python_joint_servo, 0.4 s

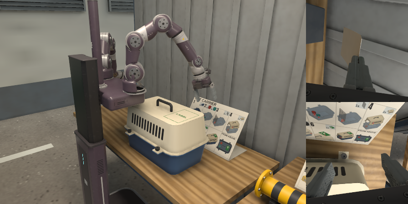R joints 30 3 43 97 -13 18 144, 409 -403 351, 25 -22 -94, 27 -92 29, 94. L joints 52 31 62 67 -62 -53 -70, 486 479 270, 90 1 -43, 43 2 90, 0. Torso joints 874. Base. Camera -601 -1227 780, 57 75 -33, 80 -61 0
right.servo_j([0.517, 0.054, 0.758, 1.697, -0.231, 0.306, 2.517])
right.gripper.move(0.094)
left.servo_j([0.908, 0.542, 1.084, 1.165, -1.074, -0.930, -1.219])
left.gripper.move(0.000)
torso.move(0.874)
base.move(0.000, 0.000, 0.000)

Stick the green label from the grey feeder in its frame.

right.servo_j([0.518, 0.056, 0.758, 1.696, -0.229, 0.306, 2.514])
left.servo_j([0.798, 0.200, 1.205, 1.436, -0.920, -0.949, -1.297])
